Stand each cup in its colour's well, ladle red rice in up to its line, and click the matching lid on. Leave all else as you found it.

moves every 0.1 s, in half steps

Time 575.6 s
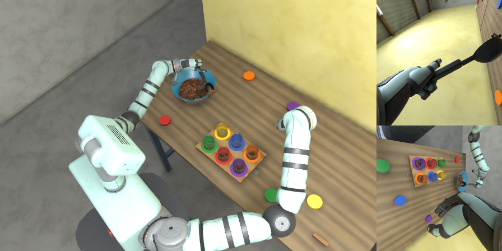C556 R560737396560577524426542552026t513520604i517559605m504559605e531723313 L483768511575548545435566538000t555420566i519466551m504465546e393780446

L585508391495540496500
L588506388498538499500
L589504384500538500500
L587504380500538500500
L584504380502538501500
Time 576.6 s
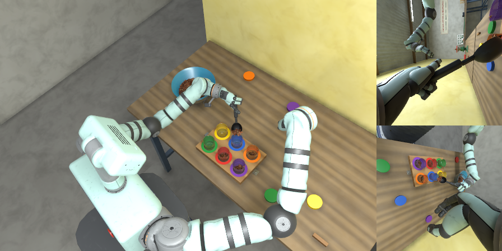C556 R560738396560577524426541552026t513520604i517559605m504559605e531723313 L523771453588548503467555577000t555420566i519466551m504465546e418778435

L498482452541502501500
L497480456541500501500
L497480456541500500500e499506492
L496482455540500499500
L497484453540500499500
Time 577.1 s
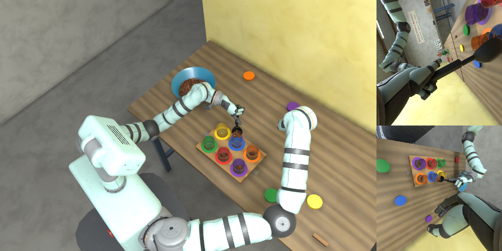C556 R560737396560577524426541552026t513520604i517559605m504559605e531723313 L523766441587544521467521592000t555420566i519466551m504465546e416780433

L498488452540502499500
L498492452538502501500
L496496452538500501500
L497498451540500499500e499496507
L497502451541500500500
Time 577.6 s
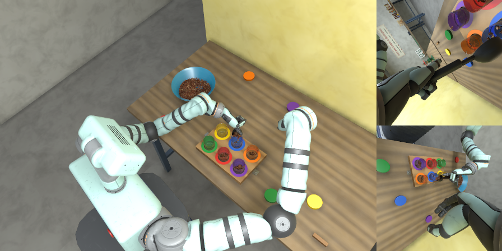C556 R560738396560577524426541552026t513520604i517559605m504559605e531723313 L523765428587533536467485593000t555420566i519466551m504465546e416781432

L497508451541502500500
L498510452538502501500e508502491
L496506458534500500500e506492505
L493488481521498499500e506484515
L487468510508496499500
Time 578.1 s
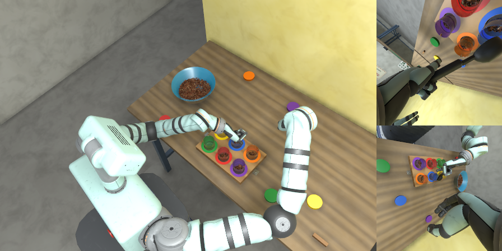C556 R560737396560577524426541552026t513520604i517559605m504559605e531723313 L523766418587519545467456583000t555420566i519466551m504465546e417780432

L472460552494490498500
L458460588485482496500
L443474612484478494500e451502534
L433486624484474494500e439510530
L431490627487472494500e436508527
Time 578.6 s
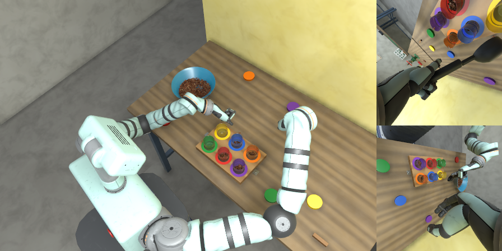C556 R560738396560577524426541552026t513520604i517559605m504559605e531723313 L511759442579522557452466581000t555420566i519466551m504465546e407779441

L431492627488472493500e437504526
L429494629488470493500e437500523
L427496629487470494500e444496521
L425494628487472494500e448494519
L426496626487472494500e452492517
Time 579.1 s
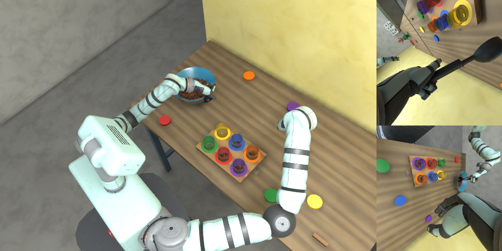C556 R560738396560577524426541552026t513520604i517559605m504559605e531723313 L491758478564526572431479569000t555420566i519466551m504465546e390779448

L423496626489470494500e459488515
L422496625489470494500e464486515
L422498625487470494500e472484515
L420498624487472494500e477482518
L423500618488472495500e483478517
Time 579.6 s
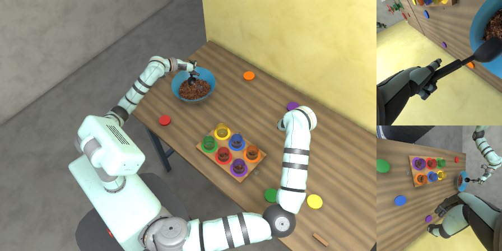C556 R560737396560576524426542552026t513520604i517559605m504559605e531723313 L469758513545533583414491550000t555420566i519466551m504465546e379775452

L429500607490474497500e492476516
L445498582493480496500
L463498550495486496500
L484498523
hold
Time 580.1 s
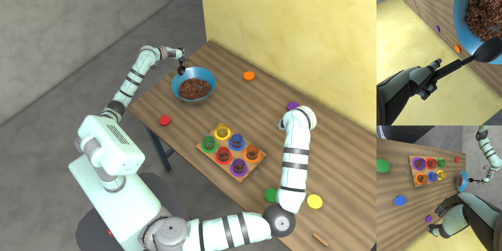C556 R560737396560576524426542552026t513520604i517559605m504559605e531723313 L456759533533537587407497537000t555420566i519466551m504465546e377770456

hold
hold
hold
hold
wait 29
L499496494
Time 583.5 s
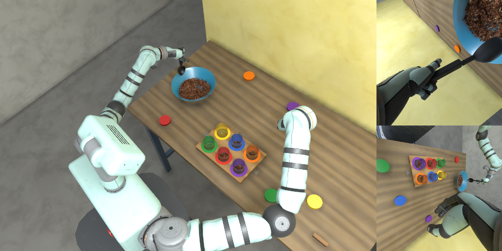C556 R560737396560576524426542552026t513520604i517559605m504559605e531723313 L457759533533537587407497536000t555420566i519466551m504465546e377770455

L508496481500498500500
L521498463500496500500
L533506442500494500500
L540516430500494500500e523538472
L533536444502496501500e521540468
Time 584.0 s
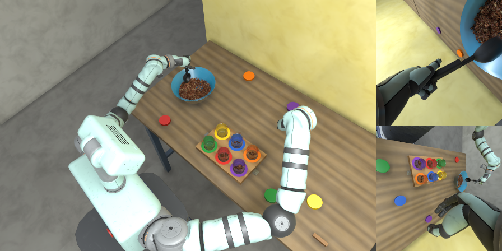C556 R560737396560577524426542552026t513520604i517559605m504559605e531723313 L464762521529537588405496532000t555420566i519466551m504465546e380776451

L521558465e513538466
L511566481
L506566489498500499500
L509552492497500497500
L512538492497500495500
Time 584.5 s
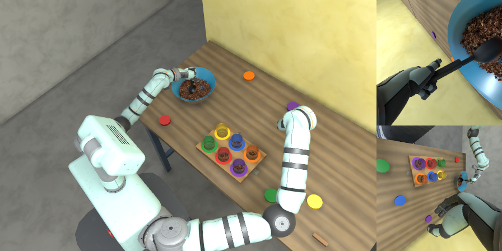C556 R560737396560576524426542552026t513520604i517559605m504559605e531723313 L468779517529537588405498532000t555420566i519466551m504465546e381784444

L517526488494502492500
L522514487491504490500
L518506491487504484500
L513500497484504479500
L501496506479504475500e500498503
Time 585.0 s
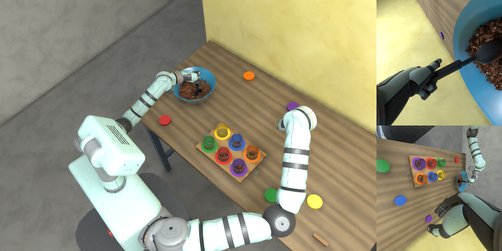C556 R560737396560577524426542552026t513520604i517559605m504559605e531723313 L472782515537543582407515534000t555420567i519466551m504465546e382785442

L491490511477504471500
L493478505481502476500
L498466499487500484500
L501452496497500495500
L498444499502500501500
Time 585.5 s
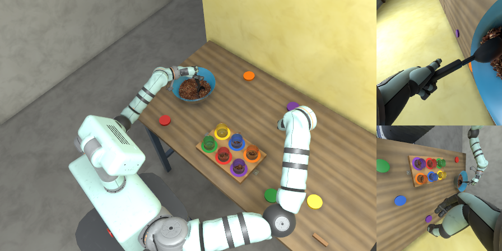C556 R560737396560576524426542552026t513520604i517559605m504559605e531723313 L472775516545546577411531533000t555420567i519466551m504465546e381784444

L488440511501500498500
L475446524494500492500
L468460526483502480500e494486513
L472474518475504471500
L498490493472514469500
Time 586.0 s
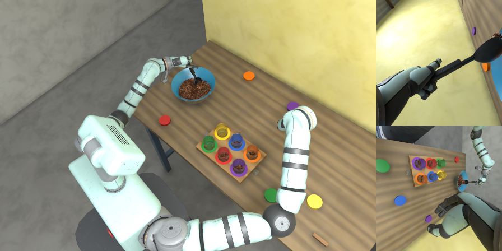C556 R560737396560576524426542552026t513520604i517559605m504559605e531723313 L467765521554549568418550530000t555420566i519466551m504465546e379779448

L528504466472524471500
L557512438477532478500
L576514418482538485500
L587512405488540490500
L592508399494540495500
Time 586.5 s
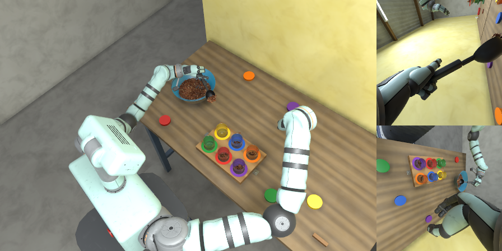C556 R560737396560577524426542552026t513520604i517559605m504559605e531723313 L486769500580548537440568542000t555420566i519466551m504465546e388782445

L595506395497540497500
L595504392500538500500
L596504388500538500500
L595504386500538500500
L587502390504536501500
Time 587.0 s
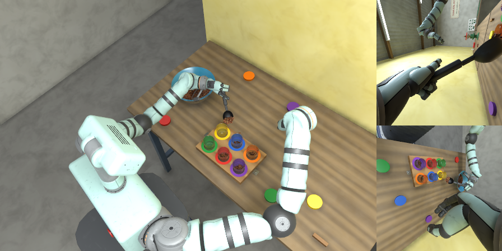C556 R560737396560577524426542552026t513520604i517559605m504559605e531723313 L513771470588548507459568561000t555420566i519466551m504465546e407779441

L574500395512532502500
L550496412522522502500
L528492429534512503500
L509486442541506501500
L498482452543502499500
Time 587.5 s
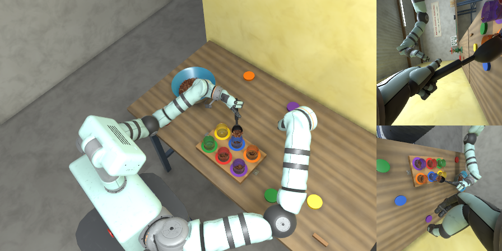C556 R560737396560577524426542552026t513520604i517559605m504559605e531723313 L524770449588548508468546583000t555420566i519466551m504465546e416777437

L496480455541500501500
L497480456541500500500
L497484456541502500500
L497486453540502499500
L497488453540500499500
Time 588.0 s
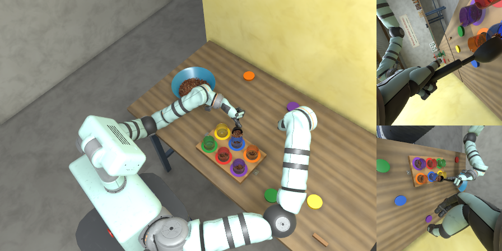C556 R560738396560577524426541552026t513520604i517559605m504559605e531723313 L523766437588541525468511594000t555420566i519466551m504465546e414779437

L496490452538500501500e509502489
L497494451540500502500
L498498449541500500500
L498502449540502499500
L497506451538502501500
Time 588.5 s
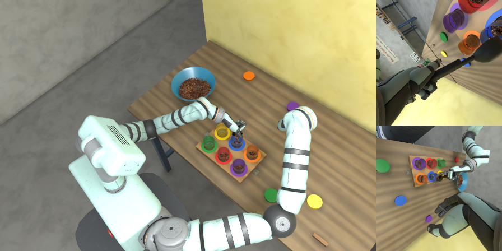C556 R560738396560577524426541552026t513520604i517559605m504559605e531723313 L523766424588529539468475591000t555420566i519466551m504465546e416780434

L497510453538500501500
L496506458537500499500
L492488478524498499500
L488470505508496499500e508496499
L475462549494490498500
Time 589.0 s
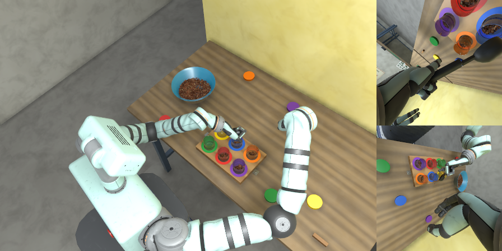C556 R560738396560577524426541552026t513520604i517559605m504559605e531723313 L522763420587519546466456583000t555420566i519466551m504465546e418781431

L460460586485482496500
L443472612484476494500e452500536
L433484624487474494500e440508531
L429492629487472494500e437508528
L429494629487472494500e439506527
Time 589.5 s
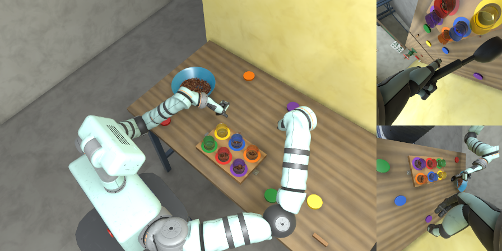C556 R560737396560576524426541552026t513520604i517559605m504559605e531723313 L505758452575523562445469578000t555420566i519466551m504465546e404781440

L429494629487472494500e443502525
L428494627487470494500e445498522
L427494629488470493500e449494520
L425496628488470493500e453492518
L423498626487472494500e459490518
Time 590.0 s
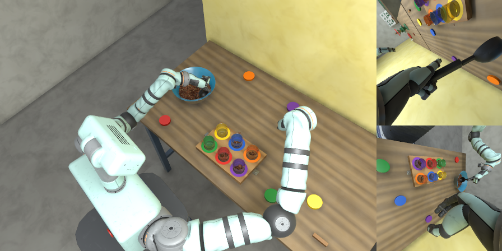C556 R560737396560577524426542552026t513520604i517559605m504559605e531723313 L485758489558527576425483564000t555420566i519466551m504465546e389780447

L421496627488472495500e466486519
L421498627488470495500e472484518
L422498625487470494500e476480519
L423498618489472494500e483476520
L429498607489474494500e490476518
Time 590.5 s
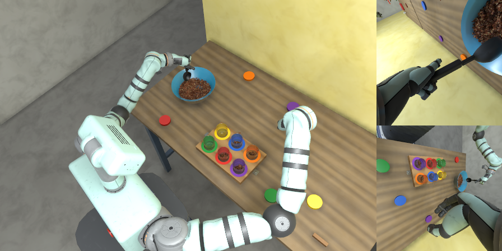C556 R560737396560576524426542552026t513520604i517559605m504559605e531723313 L463758523539534585410494544000t555420566i519466551m504465546e381775452

L443498580493480496500e498480514
L463500550496486499500
L484500523497492500500
L496496505
hold
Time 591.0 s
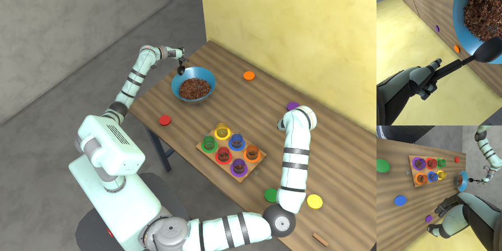C556 R560737396560577524426542552026t513520604i517559605m504559605e531723313 L456759533532537587407496536000t555420566i519466551m504465546e380772455

hold
hold
hold
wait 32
L506496484501508498500
L514498470501518498500
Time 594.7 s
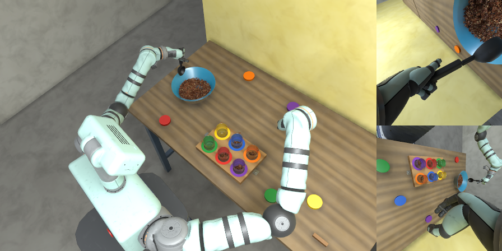C556 R560737396560577524426542552026t513520604i517559605m504559605e531723313 L457759532534537586408496538000t555420566i519466551m504465546e380772454

L524500450500530500500
L531504435499538502500
L530518439500536500500
L524538452500528500500
L514558470502516501500
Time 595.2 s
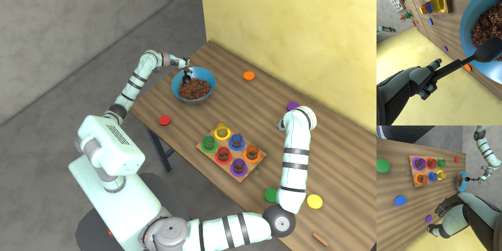C556 R560737396560576524426542552026t513520604i517559605m504559605e531723313 L465764518557537573422496563000t555420566i519466551m504465546e378774453

L507570482e510534472
L505564488498502499500e513532472
L505552488494502498500
L507536485493500496500
L508524481491500495500
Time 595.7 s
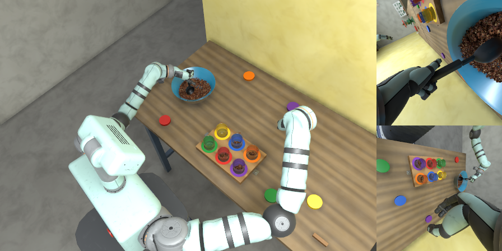C556 R560737396560576524426542552026t513520604i517559605m504559605e531723313 L468780514560538570424499565000t555420566i519466551m504465546e380782446

L509514479486500491500
L508506484482500490500
L503500497475502487500
L498494509468502482500
L494484511471500481500
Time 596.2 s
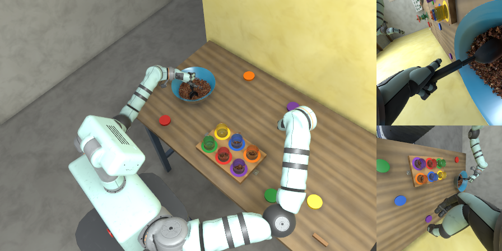C556 R560737396560577524426542552026t513520604i517559605m504559605e531723313 L469782512565544561426520564000t555420567i519466551m504465546e382782445

L493474505476500485500
L497460497
L502448494498498499500
L501442506
L496442520498500499500
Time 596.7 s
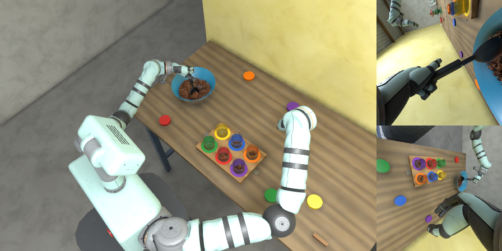C556 R560737396560576524426542552026t513520604i517559605m504559605e531723313 L469772513568546557427531561000t555420566i519466551m504465546e381779449

L489452532485502490500
L485466537473502483500
L499482517466504482500
L520496488463510482500
L550506453467516483500
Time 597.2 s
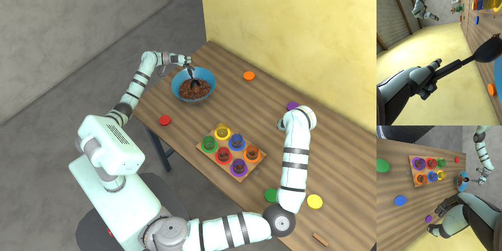C556 R560737396560576524426542552026t513520604i517559605m504559605e531723313 L470765518577549541436555553000t555420566i519466551m504465546e386772454

L574512424475522487500
L587512405484524492500
L591510397488524495500
L594508391494524498500
L596506388498524499500
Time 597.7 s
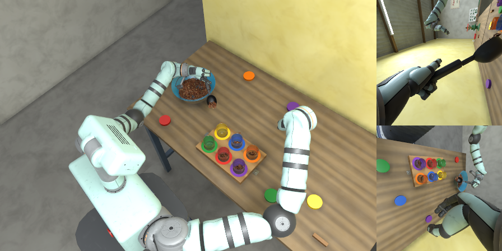C556 R560737396560577524426542552026t513520604i517559605m504559605e531723313 L493769493586548516452568555000t555420566i519466551m504465546e399777447

L595504386500524500500
L593502385500526500500
L588504388503524500500
L579502396509520502500
L556498411520514501500
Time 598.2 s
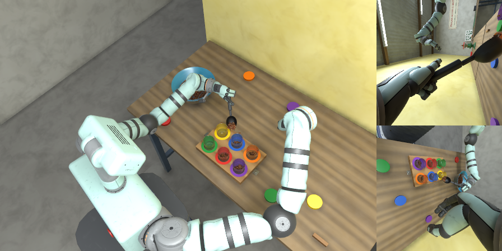C556 R560738396560577524426542552026t513520604i517559605m504559605e531723313 L519771462587548499465566567000t555420566i519466551m504465546e416777438

L531492425531510500500
L512488439540506499500
L500482450544502500500
L496480455544500500500
L497480456541500500500
